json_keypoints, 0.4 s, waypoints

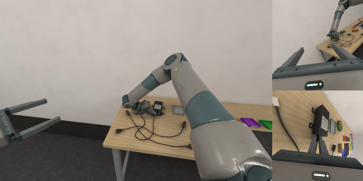R 558 -540 29, -17 -76 -63, -58 -44 69, 12. L 666 25 256, 28 -96 -7, -93 -25 -26, 128. Camera 130 -56 552, 71 -53 -46, -60 -80 0
{"right": {"points": [578.7, -448.8, 104.9, 567.6, -532.8, 18.6, 549.2, -546.7, 40.2]}, "left": {"points": [632.4, 139.9, 264.7, 597.0, 6.3, 236.7, 734.9, 43.6, 275.4]}}

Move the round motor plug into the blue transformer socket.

{"right": {"points": [568.1, -436.7, 105.6, 553.5, -523.2, 23.1, 541.9, -532.0, 36.8]}, "left": {"points": [631.9, 140.0, 264.8, 596.5, 6.4, 236.9, 734.3, 43.8, 275.7]}}
